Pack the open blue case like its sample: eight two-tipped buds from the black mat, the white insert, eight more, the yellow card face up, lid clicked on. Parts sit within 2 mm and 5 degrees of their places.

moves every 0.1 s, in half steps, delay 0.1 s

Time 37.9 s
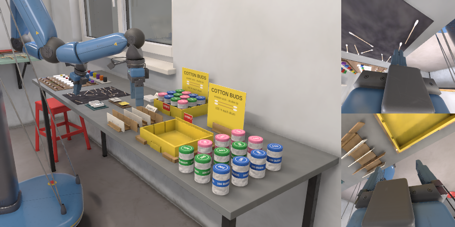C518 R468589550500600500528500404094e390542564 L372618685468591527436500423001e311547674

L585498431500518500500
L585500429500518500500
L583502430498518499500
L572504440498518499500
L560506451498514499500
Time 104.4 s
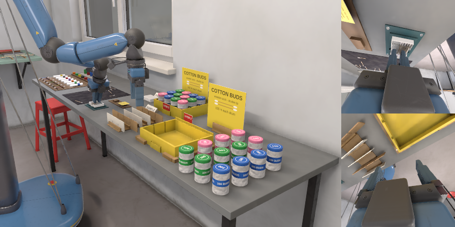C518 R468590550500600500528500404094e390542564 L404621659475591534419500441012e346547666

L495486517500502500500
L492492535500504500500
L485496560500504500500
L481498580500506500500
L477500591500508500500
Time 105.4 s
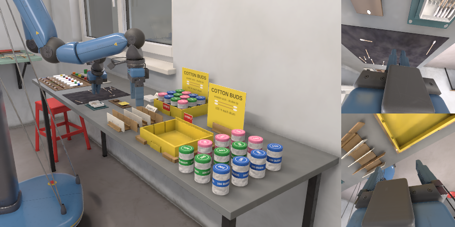C518 R468590550500600500528500404094e390542564 L395618693478591536414499449012e330549674

L478500598502510499500
L478500596502508501500
L478500596502508501500
L476502595502508501500
L480508584500508500500
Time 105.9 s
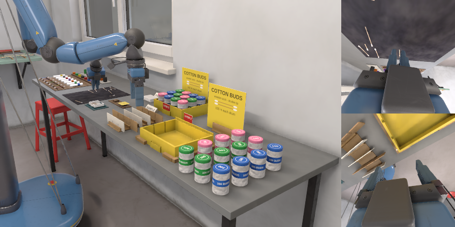C518 R468590550500600500528500404094e390542564 L389618720481591538410500456012e326549673

L484514570500506500500
L490518549502504499500
L496520528
L499518512502502501500
L499516504
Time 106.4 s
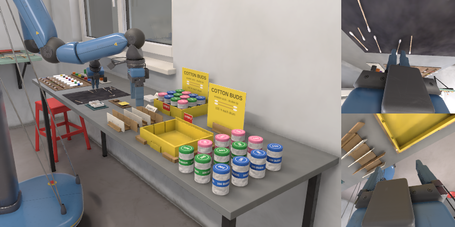C518 R468590550500600500528500404094e390542564 L385623736483591539408500460012e328549674

L500512500
L500506500
hold
hold
L500500500500500500487
hold
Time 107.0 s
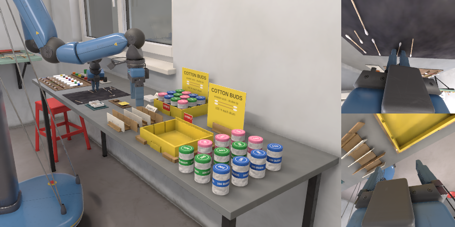C518 R468590550500600500528500404094e390542564 L385625737483590539408500461012e329549675

hold
hold
hold
hold
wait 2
L500492500
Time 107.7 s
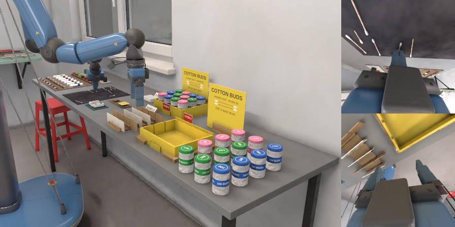C518 R468590550500600500528500404094e390542564 L385625737483590539408500461001e329549675

L501482496
L505472483500498500500
L508468465
L515474440500496500500
L520484423500492500500
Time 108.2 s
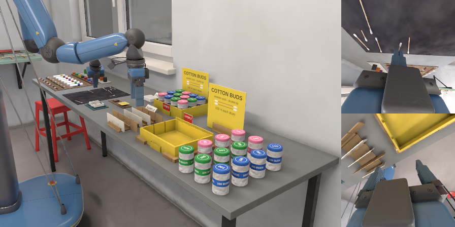C518 R468590550500600500528500404094e390542564 L387619731483590539409500459001e327549674

L524492411498492499500
L523498407498492499500
L524500405500492500500
L526502403500492500500
L526502403498492499500
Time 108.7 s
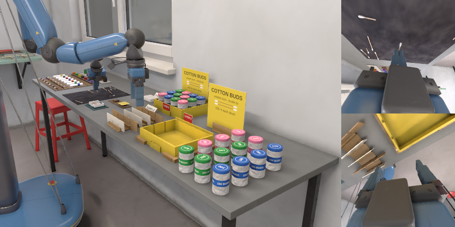C518 R468590550500600500528500404094e390542564 L393618706480590538412501453001e326549674

L526500405498490499500
L524500405498490501500
L526502403498492501500
L526502403498492499500
L524502405498492499500
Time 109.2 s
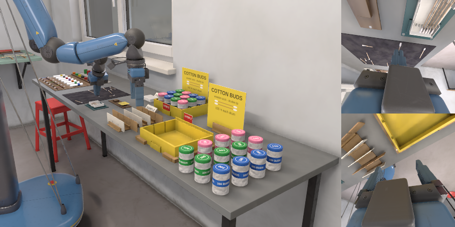C518 R468590550500600500528500404094e390542564 L400618679477590536416500446001e335549673

L522504417498492499500
L518506430498494499500
L512508451498496499500
L508506471
L503504488
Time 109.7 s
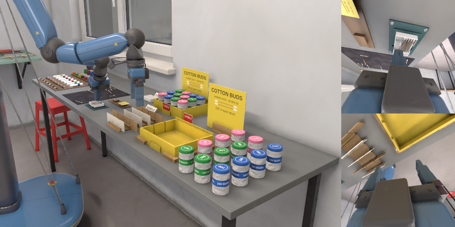C518 R468590550500600500528500404094e390542564 L404619661476590535419501442001e345547667

L501500496500498500500
hold
L500500500
hold
L500504500
L500508500498500501500
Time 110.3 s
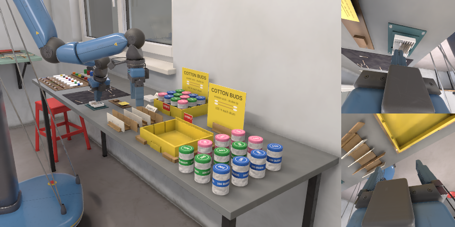C518 R468590550500600500528500404094e390542564 L405620660475590535419501441001e347546667

L500508500
L499506502
hold
hold
hold
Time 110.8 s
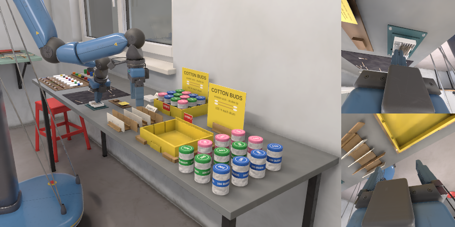C518 R468590550500600500528500404094e390542564 L405621660475591534419499441001e347546667

L500500500500500500512
hold
hold
hold
hold
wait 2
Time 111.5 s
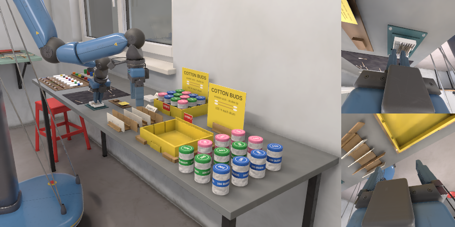C518 R468590550500600500528500404094e390542564 L405621660475591534419499441012e347546667

hold
L500490500
L499482502
L497486518
L495492538500502500500
L494496565
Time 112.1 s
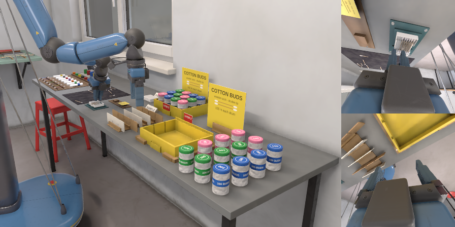C518 R468590550500600500528500404094e390542564 L404619663475591534419499441012e346547667

L492498585500504500500
L490498597
L491498602502504499500
L491498604502504499500
L491500604502504501500
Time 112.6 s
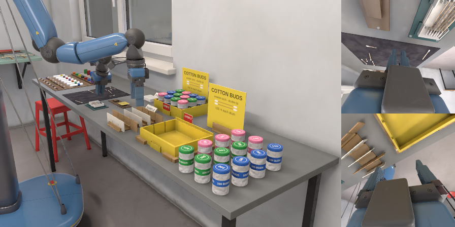C518 R468590550500600500528500404094e390542564 L402618688476591534417500444012e339548673

L493500602502504501500
L491500604502504501500
L491500604501504498500
L491500604502504499500
L491500604502504501500
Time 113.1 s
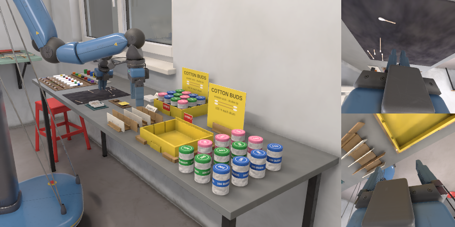C518 R468590550500600500528500404094e390542564 L400618716477591535416500446012e337548676

L493500602502504501500
L494508592
L495514576501504498500
L498518551
L499518531
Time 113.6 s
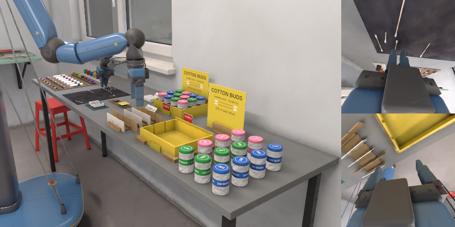C518 R468590550500600500528500404094e390542564 L398621740479591536414500449012e342547682

L500518515502500501500
L499516502
L501512498
L500506500
hold
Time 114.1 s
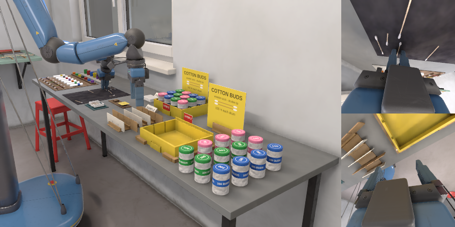C518 R468590550500600500528500404094e390542564 L398625743478591536414500449012e345547684

hold
L500500500500500500487
hold
hold
hold
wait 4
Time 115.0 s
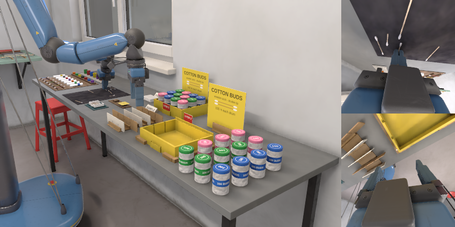C518 R468590550500600500528500404094e390542564 L398625743478591536414500449001e345547684

hold
hold
L500492500
L499482496
L501472482
L505466462
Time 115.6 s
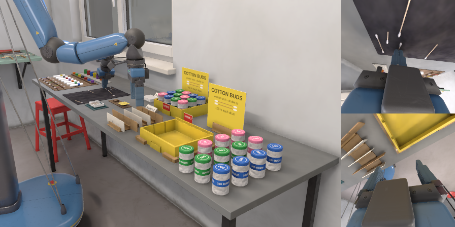C518 R468590550500600500528500404094e390542564 L398623742478591536414500449001e344547683

L506474435500498500500
L508484417500496500500
L509492405500496500500
L511498399500496500500
L511502399
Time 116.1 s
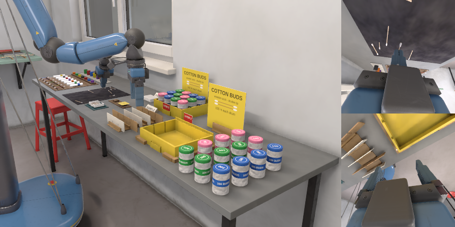C518 R468590550500600500528500404094e390542564 L400617721478590536415500447001e338548678

L511502399498496499500
L511502397
L511500397498496499500
L511500397499496502500
L509502396499496502500
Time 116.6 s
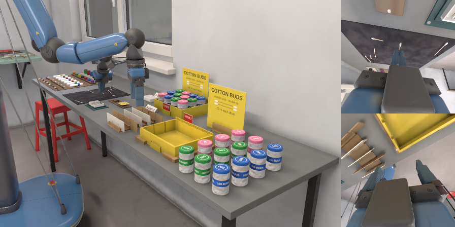C518 R468590550500600500528500404094e390542564 L403618693477590536417501444001e337548674

L511502397498496499500
L511502399498496499500
L510504409498496499500
L509508426498496499500
L506508450
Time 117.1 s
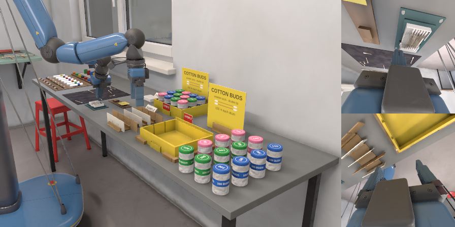C518 R468590550500600500528500404094e390542564 L405618667476590535419501442001e344547669

L503506470
L502504486
hold
hold
hold
L500502500
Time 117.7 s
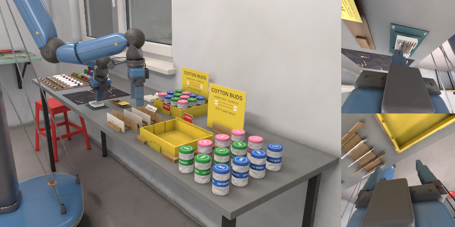C518 R468590550500600500528500404094e390542564 L406620661475591534419500441001e347546667

L500506500
L500508500
L500506500
L500504500
hold
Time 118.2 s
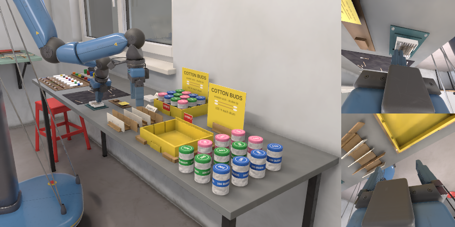C518 R468590550500600500528500404094e390542564 L406621661475591534419500441001e348546666

hold
hold
L500498500500500500512
hold
hold
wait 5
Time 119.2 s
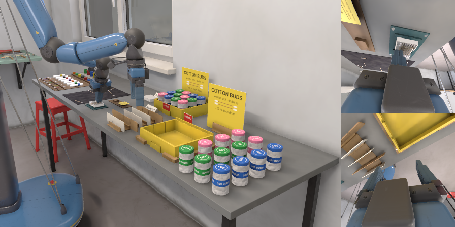C518 R468590550500600500528500404094e390542564 L406621661475591534419500441001e348546666

L500500500
hold
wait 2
L500490500
L499484504
L498486520
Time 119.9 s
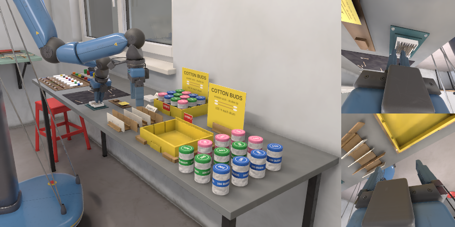C518 R468590550500600500528500404094e390542564 L406620661475591534419500441012e348546666

L501492540500498500500
L501496567
L503498590500498500500
L501498602
L502498607500498500500
